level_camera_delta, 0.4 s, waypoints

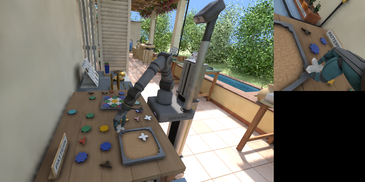R -67 505 551, -1 100 0, -76 0 -65, 14, tips 13 20 104, 13 58 105, 5 37 55. Base. Camera 561, 3 43 90, 100 -7 0

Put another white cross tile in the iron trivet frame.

R575505422500471500486t500505499i501495499m500501500 B500500500
